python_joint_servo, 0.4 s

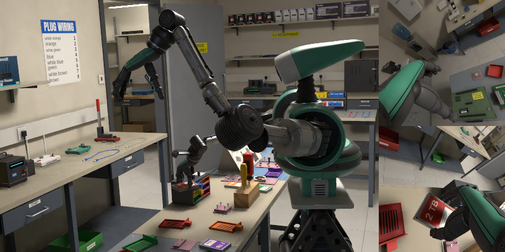R joints 52 63 -65 107 34 -88 95, 486 -353 153, 1 0 -100, 61 -79 0, 64, tips 15 8 125, 24 86 126, 6 86 125, -10 43 56, -22 41 51. L joints 105 48 -45 78 69 -113 19, 482 330 624, 0 0 -100, -100 1 0, 96, tips 15 12 123, 21 -106 124, 4 -106 125, -13 -107 122, -28 -104 102. Torso joints 406. Base. Camera 164 1579 763, 15 -97 -18, -99 -14 -6
right.servo_j([0.915, 1.102, -1.137, 1.861, 0.599, -1.533, 1.666])
right.gripper.move(0.064)
right.move_thumb(0.015, 0.008, 0.125)
right.move_index(0.024, 0.086, 0.126)
right.move_middle(0.006, 0.086, 0.125)
right.move_ring(-0.010, 0.043, 0.056)
right.move_little(-0.022, 0.041, 0.051)
left.servo_j([1.840, 0.836, -0.786, 1.358, 1.197, -1.973, 0.339])
left.gripper.move(0.096)
left.move_thumb(0.015, 0.012, 0.123)
left.move_index(0.021, -0.106, 0.124)
left.move_middle(0.004, -0.106, 0.125)
left.move_ring(-0.013, -0.107, 0.122)
left.move_little(-0.028, -0.104, 0.102)
torso.move(0.406)
base.move(0.000, 0.000, 0.000)

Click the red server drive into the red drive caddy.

right.servo_j([0.937, 0.766, -1.169, 1.617, 0.556, -1.871, 2.087])
right.gripper.move(0.049)
right.move_thumb(0.018, 0.047, 0.117)
right.move_index(0.022, 0.065, 0.124)
right.move_middle(0.005, 0.066, 0.121)
right.move_ring(-0.010, 0.042, 0.056)
right.move_little(-0.021, 0.041, 0.051)
left.servo_j([1.841, 0.836, -0.786, 1.356, 1.197, -1.973, 0.339])
